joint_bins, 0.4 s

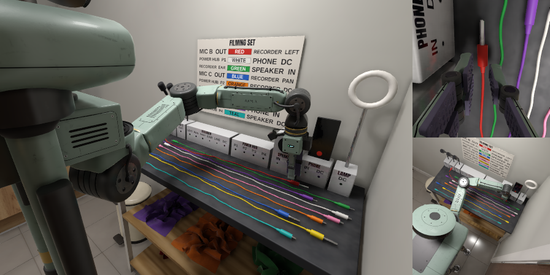R joints -20 108 86 95 -102 -86 11, 710 -278 898, 13 -8 -99, -99 -5 -13, 18. Torso joints 585. Base. Camera 59 -414 1252, 73 58 -37, 63 -78 3

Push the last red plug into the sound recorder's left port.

136 123 136 122 131 125 125 38 128 128 128 128
